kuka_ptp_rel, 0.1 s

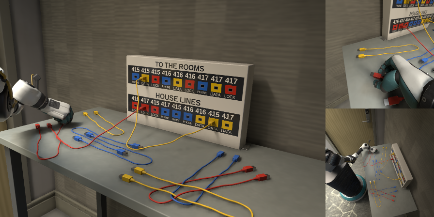R joints 29 -7 50 -57 -63 132, 608 -275 865, 58 -8 -81, -13 -99 0, 14, tips 15 26 124, 15 67 125, 6 43 74, -9 40 66, -21 39 59. Torso joints 438. Base. Camera -547 -392 1219, 93 -26 -26, -26 -97 3

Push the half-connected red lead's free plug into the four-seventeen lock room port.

GRIP(7.3)
SET_thumb({thumb_x 0.1, thumb_y 1.3, thumb_z 0.1})
